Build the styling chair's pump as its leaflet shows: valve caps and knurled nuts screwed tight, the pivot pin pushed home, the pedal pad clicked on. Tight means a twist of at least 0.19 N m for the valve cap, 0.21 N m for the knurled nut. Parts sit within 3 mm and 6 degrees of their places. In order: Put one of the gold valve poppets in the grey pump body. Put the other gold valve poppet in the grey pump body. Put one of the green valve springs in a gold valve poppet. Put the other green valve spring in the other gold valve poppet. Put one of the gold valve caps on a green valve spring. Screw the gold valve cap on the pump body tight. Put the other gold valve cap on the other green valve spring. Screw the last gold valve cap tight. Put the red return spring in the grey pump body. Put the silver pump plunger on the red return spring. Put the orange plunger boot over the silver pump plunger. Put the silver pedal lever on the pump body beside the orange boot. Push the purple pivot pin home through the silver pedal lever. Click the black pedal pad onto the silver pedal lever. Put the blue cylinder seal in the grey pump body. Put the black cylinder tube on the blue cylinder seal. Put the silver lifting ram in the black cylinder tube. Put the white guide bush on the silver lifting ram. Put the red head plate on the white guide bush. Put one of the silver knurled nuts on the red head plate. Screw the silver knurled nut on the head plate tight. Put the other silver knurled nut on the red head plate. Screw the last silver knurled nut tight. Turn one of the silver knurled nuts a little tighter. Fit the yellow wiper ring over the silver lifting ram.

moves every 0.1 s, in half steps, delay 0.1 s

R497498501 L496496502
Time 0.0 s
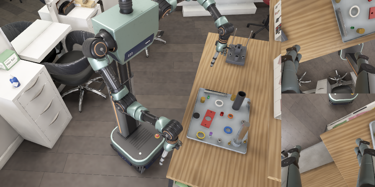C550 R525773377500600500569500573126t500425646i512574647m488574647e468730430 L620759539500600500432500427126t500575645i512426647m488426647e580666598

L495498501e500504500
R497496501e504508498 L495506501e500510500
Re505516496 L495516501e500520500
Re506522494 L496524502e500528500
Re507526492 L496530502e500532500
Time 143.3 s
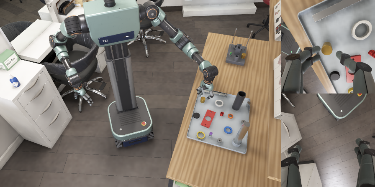C550 R373827514500600500590500457126t500425646i512574647m488574647e340732577 L596804495499600500573500431037t500528646i512474647m488474646e562740566

L496532502
L497528501t500495500i500505500m500504500
L499516502t500489500i500511500m500511500
L500504500t500496499i500504499m500503500
L499500502t500497500i500503500m500502500
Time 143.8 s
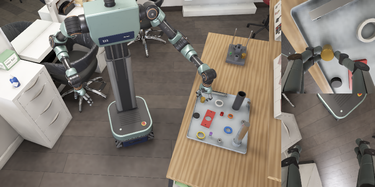C550 R373827514500600500590500457126t500425646i512574647m488574647e340732577 L596812495500600500573500431025t500522646i512479647m488479647e559743565

Lt500496498i500504498m500502499
Lt500489497i500508498m500507498
Lt500484494i500512496m500511496
L499494502i500512496m500511496
L501480503m500511497
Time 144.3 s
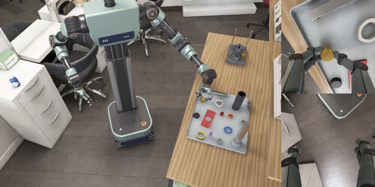C550 R373827514500600500590500457126t500425646i512574647m488574647e340732577 L596812495500600500573500431022t500520645i512480646m488480646e559743565

L503464506
L513450517500496500500
L527444529500492500500
L538440538500490500500
L539442541500490500500
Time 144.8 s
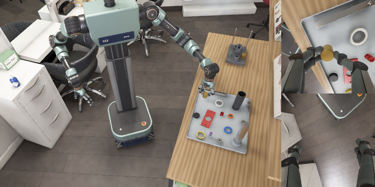C550 R373827514500600500590500457126t500425646i512574647m488574647e340732577 L600801499501600500575499434022t500519645i512480646m488480646e564738570

L531452534499492502500
L521466524499494502500
L510482510500496500500
L502492504
hold
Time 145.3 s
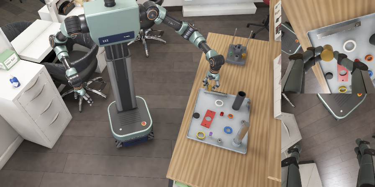C550 R373827514500600500590500457126t500425646i512574647m488574647e340732577 L606792505500600500579499439022t500519645i512480646m488480646e573727577

hold
B500501501
B498507508
B494519522
B490533538
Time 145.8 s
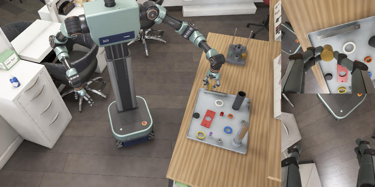C550 R375828514500600500591500458126t500425646i512574647m488574647e341732576 L608792508501600500580499440022t500519645i512480646m488480646e574727579

B486544552
B482552561
B480558568
B480559569
B481555566
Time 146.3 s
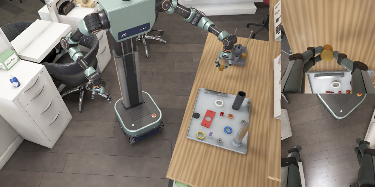C550 R412827517500600500598500478126t500425646i512574647m488574647e362732571 L642792561500600500591500458022t500519645i512480646m488480646e591727618

B482549559
B486540549
B491529535
B495516520
hold
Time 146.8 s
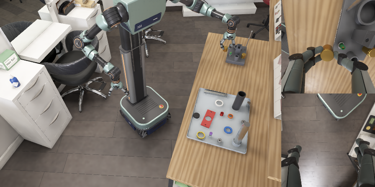C550 R442827526499600499600500496126t500425646i512574647m488574647e385732569 L660792611500600499597499475022t500519645i512480646m488480646e599727661

hold
hold
hold
hold
hold
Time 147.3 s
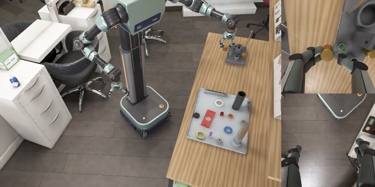C550 R441827525500600500600500497126t500425646i512574647m488574647e386732569 L659792610501600500597499476022t500519645i512480646m488480646e599727663

hold
hold
hold
hold
L512498495500498500500
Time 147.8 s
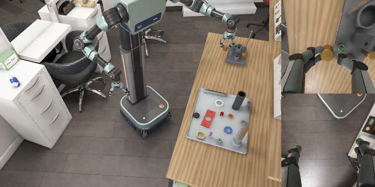C550 R442827525500600500600500497126t500425646i512574647m488574647e386732569 L659792611501600500597499476022t500519645i512480646m488480646e599727663

L526500492500494500500
L538500485499492502500
L545500482499490502500t500487495m500512496
L539500481499492502500
L526498487500494500500
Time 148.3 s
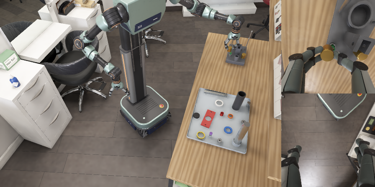C550 R442827525500600500600500497126t500425646i512574647m488574647e386732569 L668793608499600499598501482022t500519645i512480646m488480646e602730653

L513496494
hold
hold
hold
L499498502
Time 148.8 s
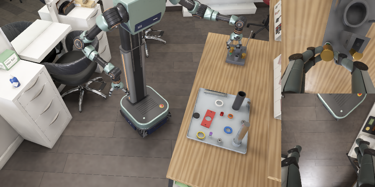C550 R442827525500600500600500497126t500425646i512574647m488574647e386732569 L671793606499600499599501484022t500520645i512481646m488480646e603731647

L499502502
L499506502
L499508502
L499508502
L499508502
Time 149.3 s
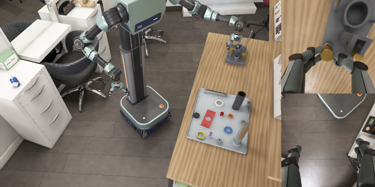C550 R442827525500600500600500497126t500425646i512574647m488574647e386732569 L671795607499600499599501484022t500520645i512481646m488480646e603731647

L499508502
L497508501
L497508501
L497510501
L497508501
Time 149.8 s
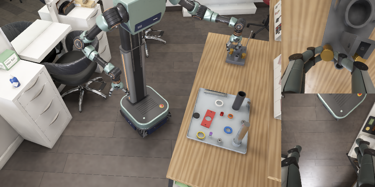C550 R442827525500600500600500497126t500425646i512574647m488574647e386732569 L671798607499600499599501484022t500520645i512481646m488480646e603732646

L497508501
L497508501
L497508501
L499508502
L499508502
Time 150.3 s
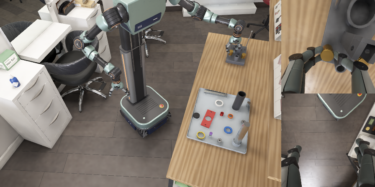C550 R442827525500600500600500497126t500425646i512574647m488574647e386732569 L671801607499600499599501484022t500520645i512481646m488480646e602733644

L497508501
L497506501
L499506502
L499498502
hold
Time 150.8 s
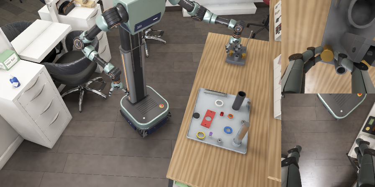C550 R442827525500600500600500497126t500425646i512574647m488574647e386732569 L671802607499600499599501484022t500520645i512481646m488480646e602733643

hold
hold
hold
hold
L500498500502546501500
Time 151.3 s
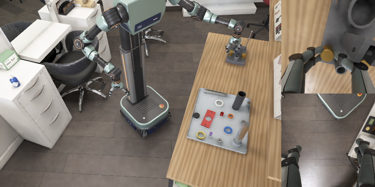C550 R442827525500600500600500497126t500425646i512574647m488574647e386732569 L671802607499600499599501484022t500520645i512481646m488480646e602733644

L498498499502594501500t500488496i500510497m500511496
L498498499500614500500
L498498499500612500500
L497498501500614500500m500510496
L497498501500614500500
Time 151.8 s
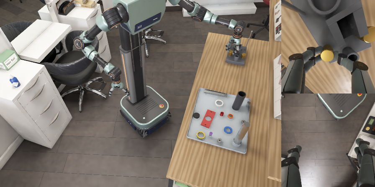C550 R442827525500600500600500497126t500425646i512574647m488574647e386732569 L671802606499600501552501415022t500520645i512481646m488480646e602733642

L497498501500612500500t500488496
L497500501500608500500t500491497i500507498m500508497
L499498502500570500500t500497499i500502499m500503499
L499498502500518500500t500501500i500499500m500499500
L501498503500458500500t500502500i500498500m500498500
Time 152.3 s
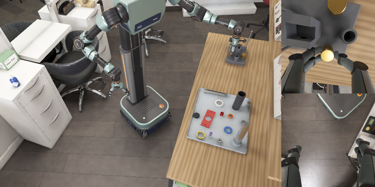C550 R442827525500600500600500497126t500425646i512574647m488574647e386732569 L671802606500600501473501404023t500521645i512480646m488480646e602734643

L501498503499412497500t500503500i500497500m500497500
L499498502499390497500t500503500i500496500m500497500
L499498502501386498500
L500498500500388500500t500502500
L498498499498388499500t500499500i500501500m500500501
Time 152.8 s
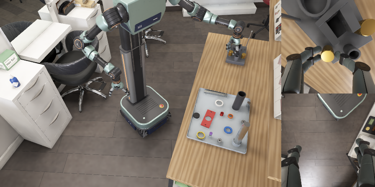C550 R442827525500600500600500497126t500425646i512574647m488574647e386732569 L671802606500600501554501416031t500525645i512476646m488476646e602734643

L499496502499386497500t500495500i500504500m500504501
L498496503501388498500t500495500
L498498503500418500500t500495500i500504500m500505500
L499498502498464499500t500495500i500504500m500500499
L498498499500522500500t500499500i500501500m500502499
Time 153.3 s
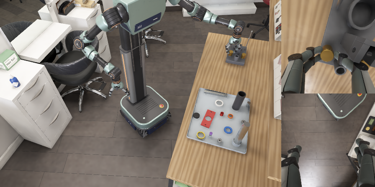C550 R442827525500600500600500497126t500425646i512574647m488574647e386732569 L671802607500600501599501490025t500521646i512479646m488478647e602733643

L498498499500578500500t500494498i500504499m500507498
L497498498500608500500t500490496i500508497m500511497
L497498501500616500500t500491496i500507497m500508498
L497498501500620500500i500507498
L497498501500622500500t500490496i500508498m500508498
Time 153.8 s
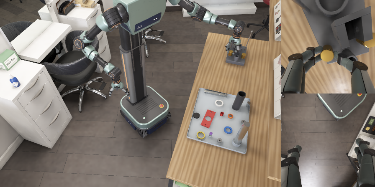C550 R442827525500600500600500497126t500425646i512574647m488574647e386732569 L671802606500600501563501422023t500520645i512480646m488480646e602734643

L497496501500620500500t500489496m500509498
L496496502500620500500t500488496
L496498502500588500500t500494498i500504499m500504499
L499498502500540500500t500501500i500499500m500499500
L499496502500480500500t500502500i500498500m500498500
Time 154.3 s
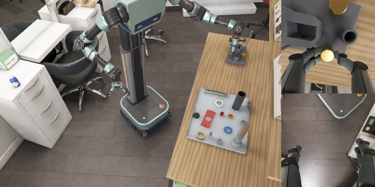C550 R442827525500600500600500497126t500425646i512574647m488574647e386732569 L671802606500600501474501404023t500520645i512480646m488480647e601734644

L499498502498424499500t500502500i500497500m500497500
L500498500498392499500t500503500i500496500m500496500
L500498500500382500500i500497500
L499498502500382500500t500502500
L499498502500382500500t500499500i500501500m500501500
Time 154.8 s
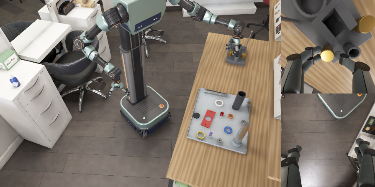C550 R442827525500600500600500497126t500425646i512574647m488574647e386732569 L671802606500600501551500414031t500524645i512476646m488476647e602734643

L499498502500382500500t500495500i500505500m500505500
L499498502500382500500
L498498503500412500500t500495500i500505500m500505500
L499496502500458500500t500499500i500501500m500502500
Lt500494498i500504499m500505498
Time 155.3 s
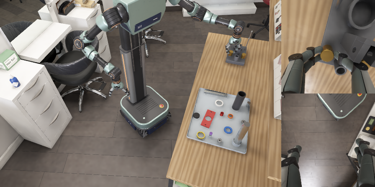C550 R442827525500600500600500497126t500425646i512574647m488574647e386732569 L671802607499600501599501489024t500521646i512480647m488478647e602733643

Lt500489496i500507498m500509497
Lt500487495i500509497m500511496
hold
L497496501500510500500t500487495i500510496m500512496
L498496499500552500500i500510497
L498496499498596499500
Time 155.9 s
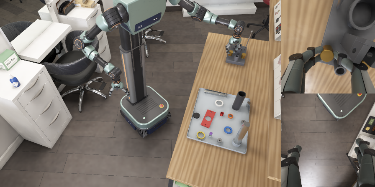C550 R442827525500600500600500497126t500425646i512574647m488574647e386732569 L671802607499600501598501483022t500519645i512481646m488480647e602733643

L497496498498614499500
L496496500501616498500
L496496500501618498500
L496496500500618500500
L496496502500618500500
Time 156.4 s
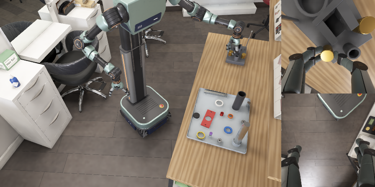C550 R442827525500600500600500497126t500425646i512574647m488574647e386732569 L671802606500600501533500405022t500519645i512481646m488480647e601734644

L496496502500606500500t500491497i500507498m500508498
L496496502500566500500t500497499i500502499m500502499
L499496502500510500500t500501500i500499500m500499500
L499496502500448500500t500502500i500497500m500497500
L499498502500404500500t500503500i500496500m500496500
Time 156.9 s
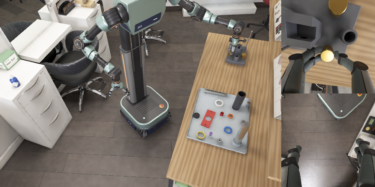C550 R442827525500600500600500497126t500425646i512574647m488574647e386732569 L671802606500600500481500402025t500521646i512480646m488479647e601734644

L499498502500386500500t500503500i500496500m500496500
L499498502500384500500m500498500
L499498502500382500500t500502500i500498500
L499498502500382500500t500495500i500505500m500505500
L499498502500380500500i500505500
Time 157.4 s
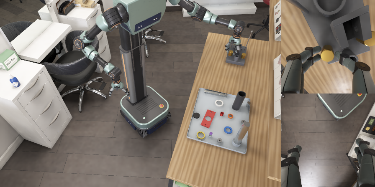C550 R442827525500600500600500497126t500425646i512574647m488574647e386732569 L671802606500600501576501435032t500525646i512476647m488475647e602734643

L499498502501392498500m500505500
L499498502501436498500i500505500m500506500
L497498501500486500500t500496499i500502499m500503499
L498498499500550500500t500491497i500506498m500507498
L498498499500596500500t500486494i500509496m500510496
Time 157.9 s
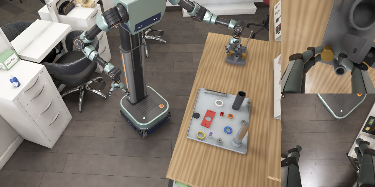C550 R442827525500600500600500497126t500425646i512574647m488574647e386732569 L671802607499600501599501484024t500521646i512480647m488479647e602734643

L498498499500616500500
L497496501500618500500t500486495i500510497m500510497
L497496501500620500500
L497496501500618500500
L496496502500618500500
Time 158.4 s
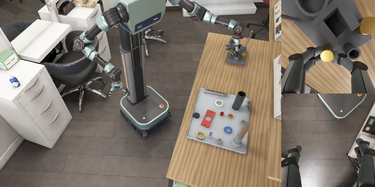C550 R442827525500600500600500497126t500425646i512574647m488574647e386732569 L671802606500600501533501406022t500519645i512480646m488480647e602734643

L496496502500606500500t500491497i500507498m500508498
L498496503500566500500t500497499i500502499m500502499
L499496502498514499500t500501500i500499500m500499500
L499498502498452499500t500502500i500497500m500497500
L499498502500408500500t500503500i500496500m500496500
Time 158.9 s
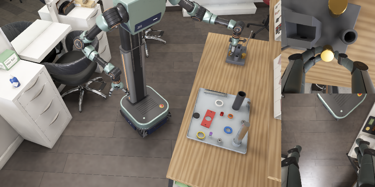C550 R442827525500600500600500497126t500425646i512574647m488574647e386732569 L671802606501600500481500402025t500521646i512480646m488479647e601734644

L499498502500390500500t500503500i500495500m500496500
L500498500500384500500t500502499i500498500
L500498500500382500500t500502500i500499500
L499498502500382500500t500495500i500504500m500505500
L498498503500384500500t500495500
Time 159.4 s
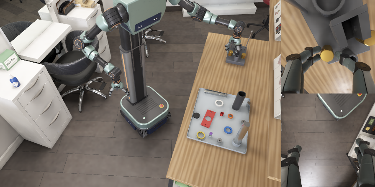C550 R442827525500600500600500497126t500425646i512574647m488574647e386732569 L671802606500600501575501433032t500525645i512476646m488475647e602734643

L498496503500390500500t500495500i500504500m500506500
L499496502500430500500i500504500m500506500
L499498502500472500500t500500499i500501501m500501500
Lt500495498i500503499m500505498
Lt500490497i500506498m500508497
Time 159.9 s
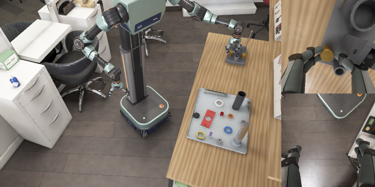C550 R442827525500600500600500497126t500425646i512574647m488574647e386732569 L671802607499600501600501492025t500522646i512479647m488478648e602733643

Lt500486495i500509497m500512496
hold
Li500509497
L500498500
hold
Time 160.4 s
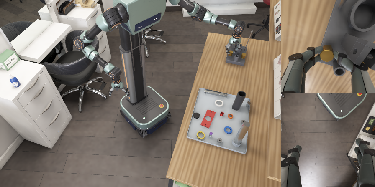C550 R442827525500600500600500497126t500425646i512574647m488574647e386732569 L671802607499600501600501492022t500519645i512480646m488479647e602733643

hold
L500498500499546497500
L498498499499594497500
L498498499500614500500
L498498499500616500500
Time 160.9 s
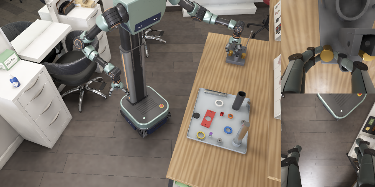C550 R442827525500600500600500497126t500425646i512574647m488574647e386732569 L671802606500600500587500450022t500519645i512480646m488479647e602734643

L497498501500618500500
L497498501500620500500
L497498501500618500500
L496498502500614500500t500490497i500508498m500510497
L498498503500578500500t500496499i500503499m500504499
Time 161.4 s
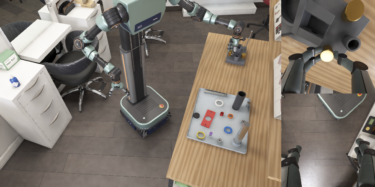C550 R442827525500600500600500497126t500425646i512574647m488574647e386732569 L671802606500600500496500400022t500519645i512480646m488479647e602734643

Lt500501500i500499500m500499500
L499498502500470500500t500501500i500498500m500498500
L500498500498418499500t500502499i500496500m500496500
L500498500500392500500t500503499i500496500m500496500
L499498502500382500500
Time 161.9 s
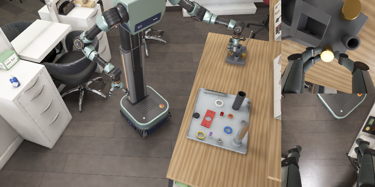C550 R442827525500600500600500497126t500425646i512574647m488574647e386732569 L671802606500600500512500401028t500522645i512478646m488477647e602734643

L499498502500382500500t500502500
L501498503501382498500t500500501i500501501m500503500
L499498502501384498500t500497501i500504501m500506500
L499498502500386500500i500505500
L499496502500418500500t500495500i500506499m500506499
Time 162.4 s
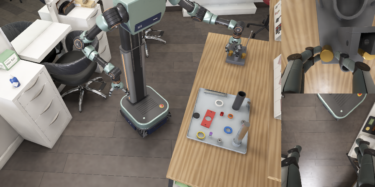C550 R442827525500600500600500497126t500425646i512574647m488574647e386732569 L672803606500600501593500464028t500523645i512478647m488477647e602734643

L500496500498462499500t500495500i500502499m500501499
L500496500498522499500t500499500m500503499
L499496497500578500500t500495498i500506498m500507498
L497498498500610500500t500490496i500511497m500512497
L498498499500618500500t500488495i500512496m500512496
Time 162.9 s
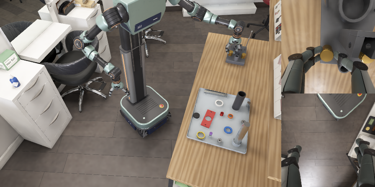C550 R442827525500600500600500497126t500425646i512574647m488574647e386732569 L671802606500600501589501455023t500520645i512479647m488479647e602734643

L497498501500618500500
L497498501500618500500i500512497m500511497
L497498501500620500500t500490496i500510497m500509497
L497498501500620500500
L499498502500588500500t500495499i500505499m500504499
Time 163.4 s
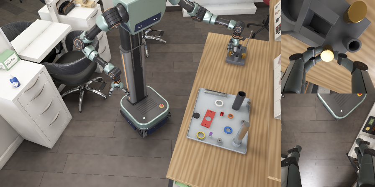C550 R442827525500600500600500497126t500425646i512574647m488574647e386732569 L671803606500600501501501400022t500520645i512481646m488480647e602734643

L499498502498540499500t500499500i500499500m500499500
L499498502498478499500t500501500i500498500m500498500
L502498501500422500500t500502500i500497500m500497500
L502498501500392500500t500503500i500496500m500496500
L499498502500384500500t500503500
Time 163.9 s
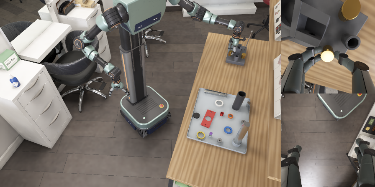C550 R442827525500600500600500497126t500425646i512574647m488574647e386732569 L671802606500600500509500400027t500522646i512479647m488477647e602734643

L499498502500380500500
L499498502500382500500t500499500i500501500m500501500
L499498502500382500500t500495500i500505500m500506500
L499498502500384500500
L499498502500412500500t500495500i500505500m500502500
